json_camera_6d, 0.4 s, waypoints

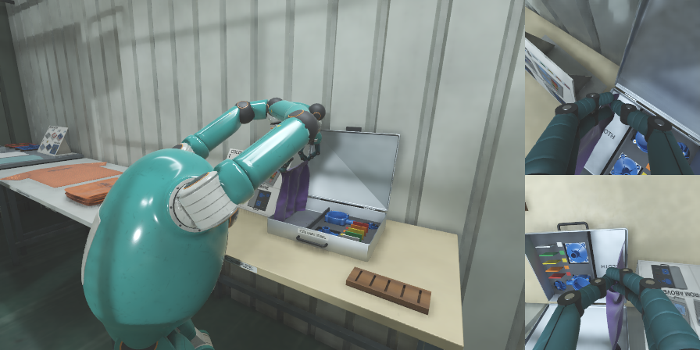R 79 -28 1097, 12 95 30, -84 -6 54, 0, tips 0 -6 146, 12 -1 145, -12 7 148. L 207 -78 1286, -6 76 65, 100 8 0, 0, tips 0 7 143, 12 -6 145, -12 -8 145. Base. Camera 511, 1 -97 -25
{"right": {"position": [0.079, -0.028, 1.097], "rotation": [-0.530, 0.313, -0.788, -0.839, -0.061, 0.540], "gripper": 0.000, "thumb": [0.000, -0.006, 0.146], "index": [0.012, -0.001, 0.145], "middle": [-0.012, 0.007, 0.148]}, "left": {"position": [0.207, -0.078, 1.286], "rotation": [0.056, -0.649, 0.759, 0.997, 0.080, -0.004], "gripper": 0.000, "thumb": [0.000, 0.007, 0.143], "index": [0.012, -0.006, 0.145], "middle": [-0.012, -0.008, 0.145]}, "base": [0.000, 0.000, 0.000]}

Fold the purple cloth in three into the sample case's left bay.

{"right": {"position": [0.116, 0.023, 1.084], "rotation": [-0.536, 0.264, -0.802, -0.842, -0.097, 0.531], "gripper": 0.000, "thumb": [0.000, 0.004, 0.141], "index": [0.012, -0.004, 0.144], "middle": [-0.012, -0.001, 0.144]}, "left": {"position": [0.244, -0.028, 1.275], "rotation": [0.042, -0.608, 0.793, 0.996, 0.083, 0.011], "gripper": 0.000, "thumb": [0.000, 0.004, 0.142], "index": [0.012, -0.004, 0.144], "middle": [-0.012, -0.004, 0.144]}, "base": [0.000, 0.000, 0.000]}
